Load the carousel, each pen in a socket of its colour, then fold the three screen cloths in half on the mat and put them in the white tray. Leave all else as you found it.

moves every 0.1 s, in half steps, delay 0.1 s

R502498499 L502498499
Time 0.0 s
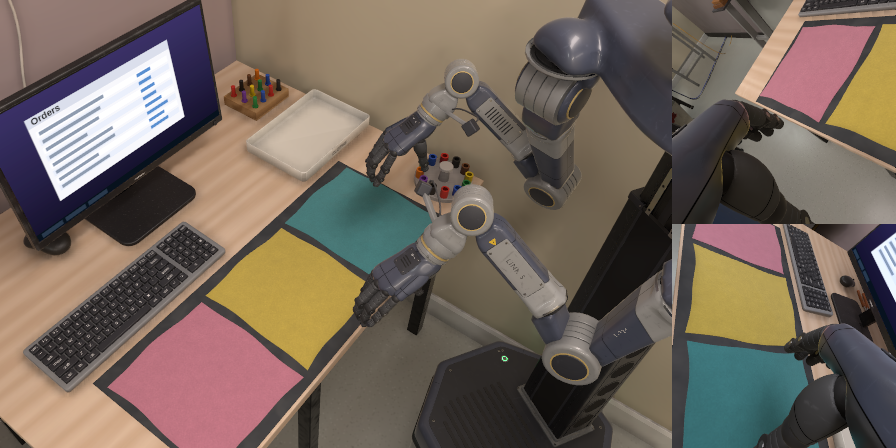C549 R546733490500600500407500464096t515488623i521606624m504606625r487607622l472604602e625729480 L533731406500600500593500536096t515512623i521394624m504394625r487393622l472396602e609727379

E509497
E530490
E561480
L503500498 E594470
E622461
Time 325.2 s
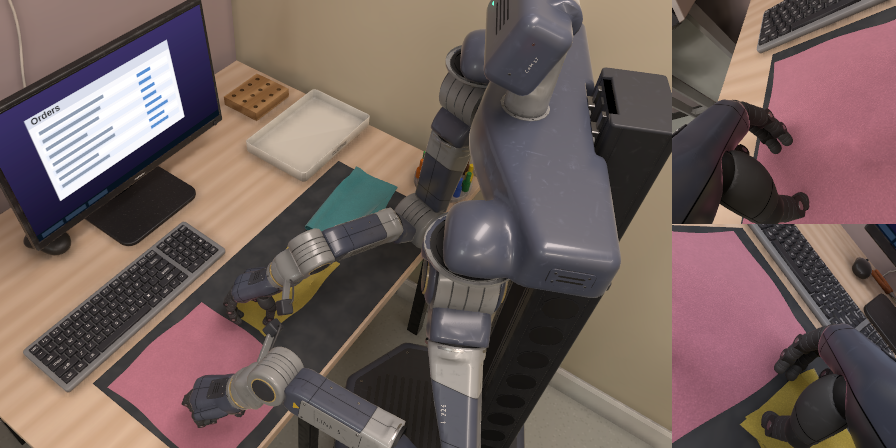C549 R469772422499600495402500517040t515520624i523574625m506575625r490540566l479539560e556745466 L458770373500600505598501482050t515486624i524421625m506421626r490460566l479461559e548722320

hold
Rt500499500i500501500 L500500500i500499500m500499500
R500500500500504500500 L494500501500504500500
R499500496500508500500t500496500i500503500m500503500 L488500502500508500500t500502500i500498500m500497500
R496498491500514500500 L476500503500514500500i500498500
R494498489500520500500t500496500i500504500m500504500 L464500503500520500500t500504500i500497500m500496500
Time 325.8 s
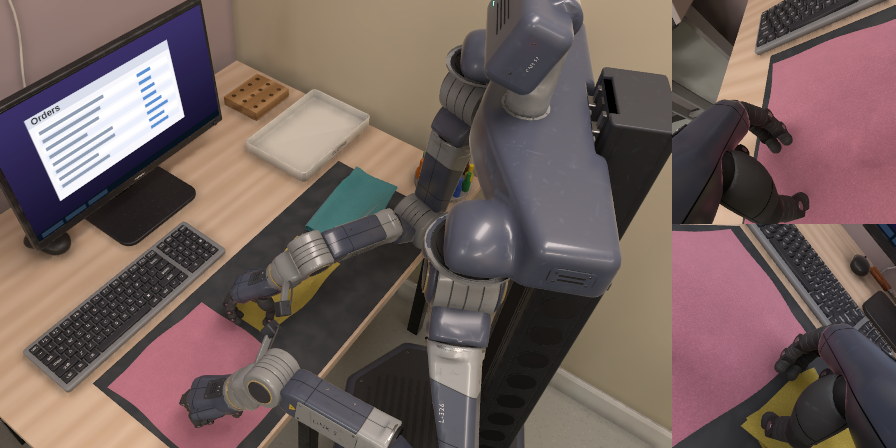C549 R469772422499600495402500522044t515518624i523576625m506576625r490540566l479539560e554744465 L456770373501600505598500478052t515486624i524419625m506419626r490460566l479461559e544720318

R491498487500522500500t500496500i500504500m500504500 L458502505500524500500i500497500
R491498486500524500500t501496500i500504500m500504500 L456502503500524502500t500504500i500497500m500497500
R491498486500524500500t501495500i500505500m500505500 L454500503500524502500t500503500i500497500m500498500
R491498487500524500500i500503500m500503500 L456500503500524502500t500504500i500497500m500497500
R491498486500524502500t500495500i500505500m500505500 L456500503500524502500i500497500m500497500
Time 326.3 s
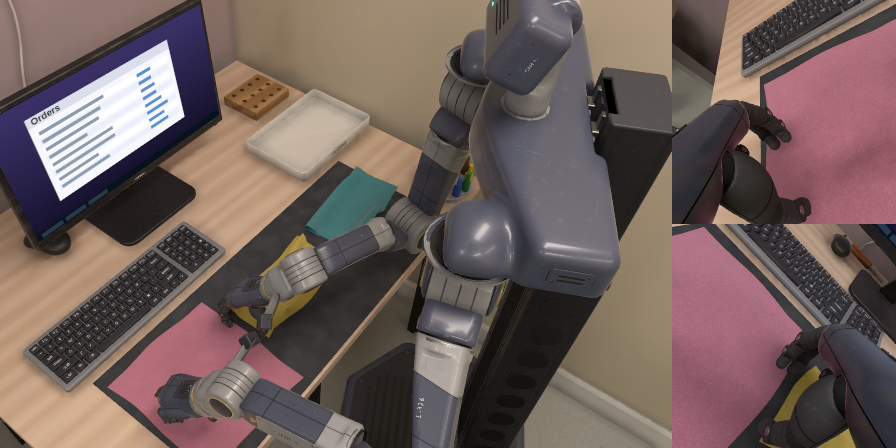C549 R466772418498600496409500540055t515512624i523582625m506582625r490540566l479539560e550742460 L445771374502600505591500459060t515491624i524416625m506415626r490460566l479461559e532714316

R491498486500524502500i500503500m500503500 L456500503500522502500t500504500i500497500m500496500
R493500487500522500500t500494500i500505500m500506500 L460504504500522502500i500497500e453484512
R494506491500520500500t500496500m500504500 L466508505500518500500
R497516496500512500500 L480516502500510500500
R500522498 L494522501500504502500
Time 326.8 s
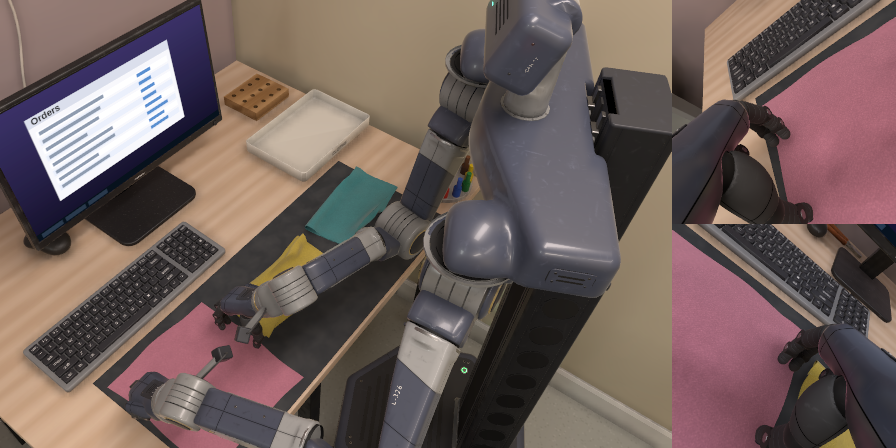C549 R463773414497600496420500560069t515505624i523588625m507589625r490540566l479539560e544737452 L432773375503600504580500440069t515495624i524411625m507411626r490460566l479461559e518710320

R502522500498502500500 L502522502500502502500
R504520501 L502520502
R502516502500500500500 L502516502
R502514502 L502512502
R502508502 L502508502
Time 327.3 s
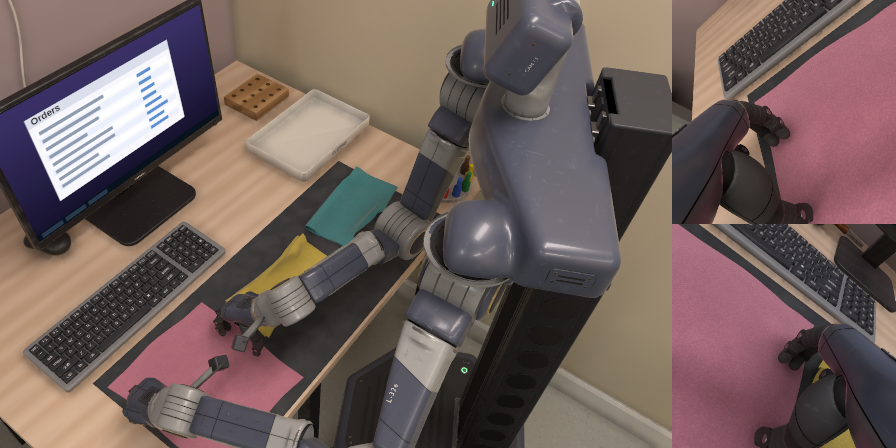C549 R463778414497600496421500561069t515505624i523589625m507589625r490540566l479539560e545737452 L432779375502600505579501439069t515495624i524411625m507411626r490460566l479461559e518712321

R502506502 L502506500
hold
hold
Rt500505500i500497500m500498500 Lt500495500i500502500m500502500
R502506502t500510500i500495500m500496500r500500498l500500498 Lt501484500i500507500m499507499r500499498l500500498
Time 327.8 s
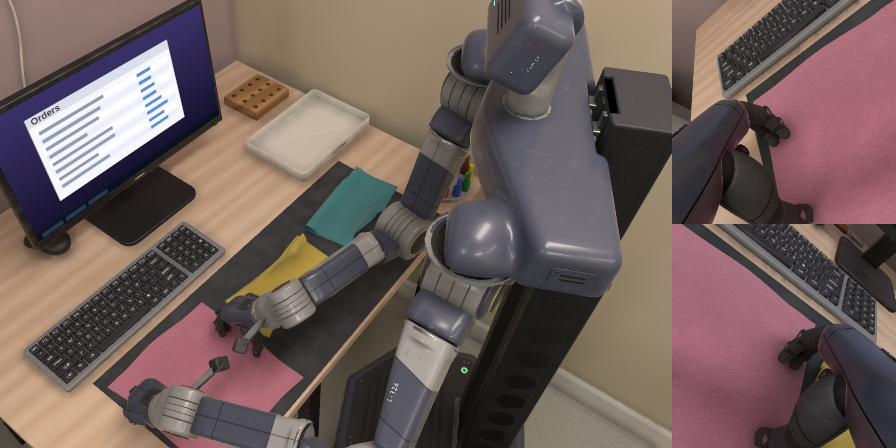C549 R463779414496600496421499561069t515505624i523588625m506589624r490540566l479539560e545737452 L432779375502600505579501439070t515496624i524411625m507411625r490460566l479461559e518713322

Rt501516499i500492500m500493500r500500497 Lt501475498i499512500m499512499r500500497
Rl501500497 Lt501473498i499511500m499513499l501500497
Rt501519499i500491500m500488500r500500497 Lt501471496i499511499m500512498r500500497
Rt500512499r500500497l501501497 L501506504t501481497i500508499m500509499r500500497l501499498
Rt500506500l500500498 Lt501489498l500500498
